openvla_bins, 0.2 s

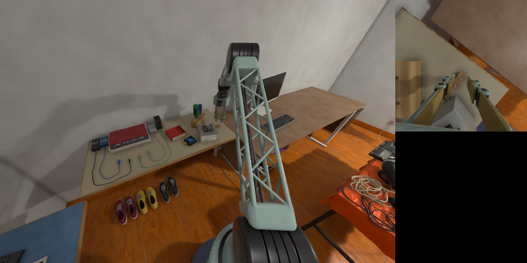R 205 -114 1255, 0 77 64, 83 36 -42, 42. Camera 796, 0 -77 -64

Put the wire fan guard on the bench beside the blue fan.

109 122 92 128 103 108 61
